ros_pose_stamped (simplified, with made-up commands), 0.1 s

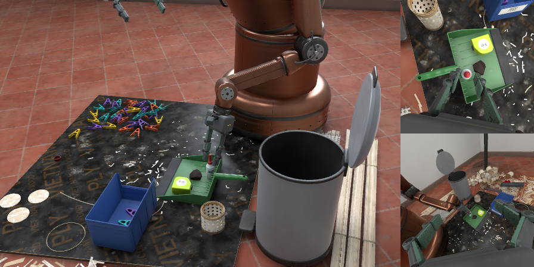R 569 -51 601, -7 84 -54, 100 9 1, 138. L 492 252 115, 32 9 -94, 26 -97 0, 40. Camera 1107 1324 1055, -39 -73 -56, -87 50 -4
right_pose: {position: {x: 0.5694, y: -0.0514, z: 0.6005}, orientation: {x: -0.588, y: -0.650, z: -0.328, w: 0.353}}
right_gripper: {position: 0.1380}
left_pose: {position: {x: 0.4925, y: 0.2523, z: 0.1149}, orientation: {x: -0.977, y: -0.129, z: -0.167, w: 0.022}}
left_gripper: {position: 0.0401}

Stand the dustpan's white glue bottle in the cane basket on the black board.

right_pose: {position: {x: 0.5695, y: -0.0512, z: 0.6004}, orientation: {x: -0.588, y: -0.650, z: -0.328, w: 0.353}}
left_pose: {position: {x: 0.4931, y: 0.2522, z: 0.1149}, orientation: {x: -0.978, y: -0.126, z: -0.168, w: 0.021}}
left_gripper: {position: 0.0131}
